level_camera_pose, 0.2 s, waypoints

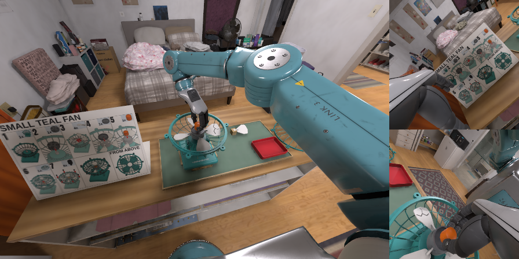R 12 344 364, 0 100 -1, 53 -1 -85, 20, tips 15 29 124, 24 64 125, 6 64 126. L -467 231 25, 0 100 0, 25 0 -97, 96, tips 15 12 123, 21 -106 124, 4 -106 125. Base. Head -14 46. Camera 548, 0 72 70, 100 0 0
R503586341500600499553499415020t500500500i500500500m500500500 L383558256500600500525500403096t500500500i500500500m500500500 B500500500 E500500

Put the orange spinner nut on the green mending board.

R504581341500600499551499414005t502519494i499492498m500490496
